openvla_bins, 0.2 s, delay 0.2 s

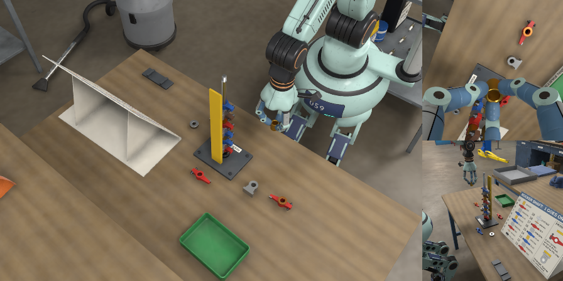R 176 -52 1166, 2 60 80, -64 63 -45, 16, tips 0 -14 145, 14 8 146, -15 8 146. Base. Camera 1171, -2 -59 -80

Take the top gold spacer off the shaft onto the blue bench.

141 153 151 128 128 128 1 128 128 128 128 128 128 128 128 128 128 128 128
